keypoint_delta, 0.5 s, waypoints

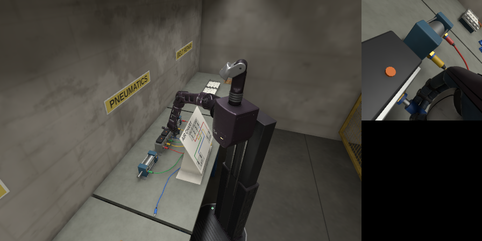R -60 1072 1316, -3 100 -9, 30 9 95, 9, tips 11 28 104, 19 50 105, 6 50 105, -9 36 48, -19 35 43. Base. Camera 1132, 0 56 83, 100 0 0

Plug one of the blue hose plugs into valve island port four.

R481500501503501509497499492t508541473i497479489m498478487r500500499l501500499 B500500500
